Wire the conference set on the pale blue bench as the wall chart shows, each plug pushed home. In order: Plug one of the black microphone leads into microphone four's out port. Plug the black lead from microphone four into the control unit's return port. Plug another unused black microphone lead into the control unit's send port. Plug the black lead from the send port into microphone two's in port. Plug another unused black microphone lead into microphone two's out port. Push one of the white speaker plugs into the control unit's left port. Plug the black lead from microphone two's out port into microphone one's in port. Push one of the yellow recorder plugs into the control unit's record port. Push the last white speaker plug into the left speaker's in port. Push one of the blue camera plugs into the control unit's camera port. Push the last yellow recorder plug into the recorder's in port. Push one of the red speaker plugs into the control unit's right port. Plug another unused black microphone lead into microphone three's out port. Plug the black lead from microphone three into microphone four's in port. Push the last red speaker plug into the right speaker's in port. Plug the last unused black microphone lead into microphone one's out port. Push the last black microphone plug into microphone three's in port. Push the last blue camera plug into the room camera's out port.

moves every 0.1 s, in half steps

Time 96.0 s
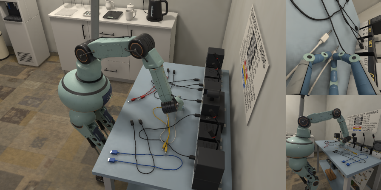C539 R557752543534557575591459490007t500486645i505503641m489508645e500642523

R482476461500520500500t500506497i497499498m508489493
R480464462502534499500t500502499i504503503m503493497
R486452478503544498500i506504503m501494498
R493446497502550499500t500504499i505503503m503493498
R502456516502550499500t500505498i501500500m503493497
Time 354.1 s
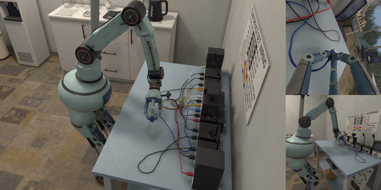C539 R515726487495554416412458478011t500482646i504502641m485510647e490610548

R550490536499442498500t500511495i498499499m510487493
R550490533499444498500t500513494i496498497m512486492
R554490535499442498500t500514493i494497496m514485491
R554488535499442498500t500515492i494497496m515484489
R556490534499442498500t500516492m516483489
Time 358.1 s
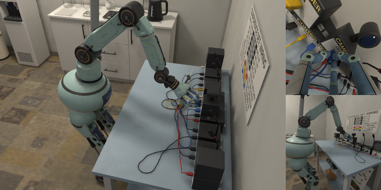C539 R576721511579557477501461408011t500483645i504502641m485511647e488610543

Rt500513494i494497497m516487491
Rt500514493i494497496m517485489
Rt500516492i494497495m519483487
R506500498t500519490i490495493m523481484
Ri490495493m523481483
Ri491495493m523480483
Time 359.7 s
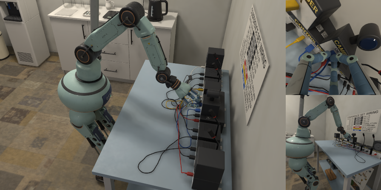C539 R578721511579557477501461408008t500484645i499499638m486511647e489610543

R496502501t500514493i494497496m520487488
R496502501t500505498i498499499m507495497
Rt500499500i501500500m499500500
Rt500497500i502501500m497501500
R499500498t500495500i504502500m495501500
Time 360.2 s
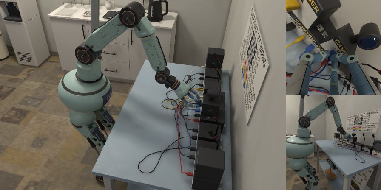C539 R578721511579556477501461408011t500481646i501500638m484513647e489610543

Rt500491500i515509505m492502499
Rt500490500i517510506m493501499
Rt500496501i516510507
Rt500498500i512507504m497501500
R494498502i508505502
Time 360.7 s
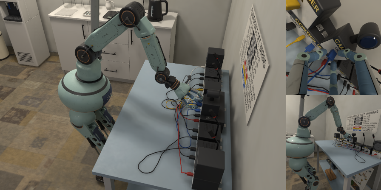C539 R577721511579556477501461408036t500472646i520512646m477514646e488610543

R488494504t500497500i508505501m496502500
R479488505
R472484505t500494500i507504500m494503500
R457484499t500492500i507504500m493504500
R445486485
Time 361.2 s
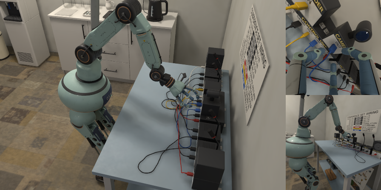C539 R569718511579556477501460408054t500465646i530517646m470518646e484606543

R428498465
R415510450502500499500
R415518443
R417522439
R421526438
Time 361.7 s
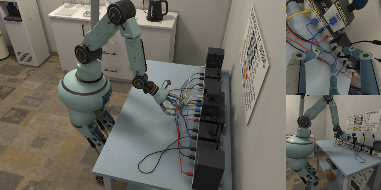C539 R546721497580556477501461408059t500462646i532519646m468519646e477604533

R423528440
R432526446
R445520454
R460516465
R470512475
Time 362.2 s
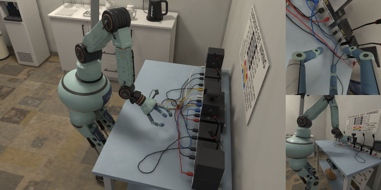C539 R531727484580556477501461408059t500462646i532519646m468519646e472608520

R480508482
R486506488
R494504495
R498502497
hold
hold
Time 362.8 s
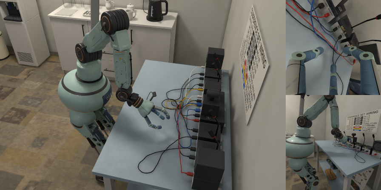C539 R528728482580556477501461408059t500462646i532519646m468519646e470609517

hold
R507500517t500510500i492495500m509495500
R517500537t500505499i494496499m506496499
R528500559t500503500i497498500m503498500
R535500576t500504500i496498500m504498500
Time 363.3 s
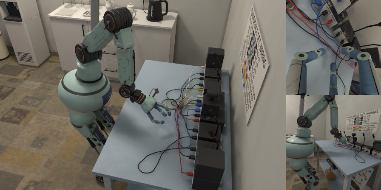C539 R532729491579556477501461408047t500468646i527515646m473516646e474608521

R542498593t500506499i493497498m507496498
R548500608t500513496i484491494m516490494
R553502615498498501500t500502500i497498500m503498500
R553502612t500507498i492495497m508495497
R552500613500498500500t500495503i507504504m493504504
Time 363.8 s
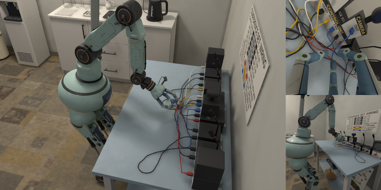C539 R546729521579556477502460408024t500478644i517510643m483509643e485607540

R552500613500498500500
R554502614500496500500
R554502614
R552504610500498500500
R553504612498498501500m499501500
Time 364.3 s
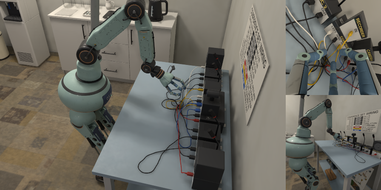C539 R561730552580557478504460408038t500473647i523513647m477513647e491609562

R555504615
R555504615500498500500
R555506611500496500500
R555504611
R556506612
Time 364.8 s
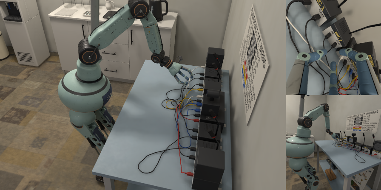C539 R577731584580557479505460409039t500473647i523513647m476514647e495614581

R558508611500498500500
R559512610
R558512606500498500500
R551514592
R542514576500498500500
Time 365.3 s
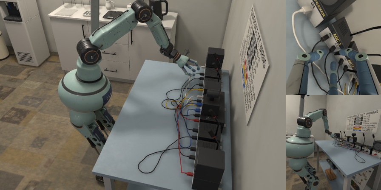C539 R592735612579557480506459409039t500473647i523513647m476514647e499626598

R533516553
R526516536
R520514520
R513510511
R508508504
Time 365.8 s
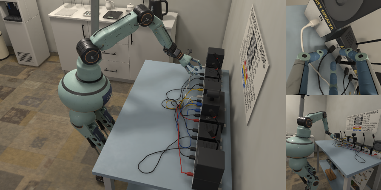C539 R597738619579557480507459409039t500473647i523513647m476514647e501634603

hold
hold
R500500500
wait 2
R506512501t500506500i496497500m505497500
R511524502
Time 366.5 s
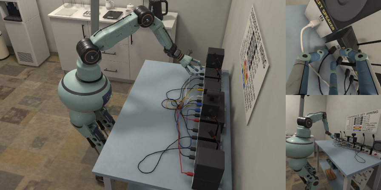C539 R598740620580557480507459409034t500475647i522512647m478513647e502636603

R511524502i495497500
R506516501t500503499i496498499m504498499
R503508500t500507497i491495496m509495496
Rt500501500i499500500m501499500
Rt500499501
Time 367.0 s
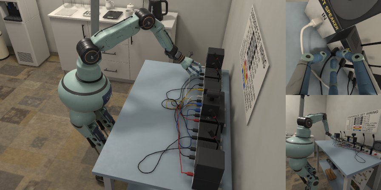C539 R600743620580557480507459409019t500482646i515509645m485509645e503640603

Ri503502502m497501502
Rt500503499i496498499m504498499
Rt500505500i497498500m504498500
Ri496498500
Rt500503501i497498501m503498501
Rt500504500i497498500m503498500
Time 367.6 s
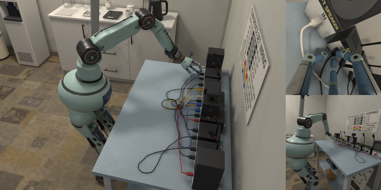C539 R600743620580557480507459409015t500485647i513508646m487508646e503639603

Rt500505500i496498500m504498500
Rt500505500i496497500m504498500
Rt500505500i496498500m504498500
Rt500505500i496498500m504497500
Rt500500499i495498500m501500500
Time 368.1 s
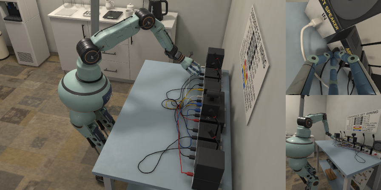C539 R600743620580557480507459409003t500491647i508505647m491505647e503639603

Rt500499499i496497500
Ri495497500
R500502500i495497499
Rt500502499i496498498m504497498
Rt500507496i490495493m510494494
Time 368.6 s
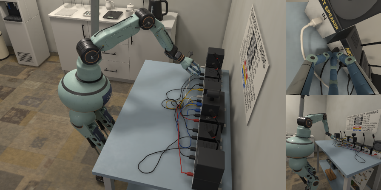C539 R600743620580557480507459409002t500489647i505502648m491506647e503639603

Rt500507497i491495494
Rt500505498i492496495m508495496
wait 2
Rm507496496
R502500499
R503500498
R507500495t500505498
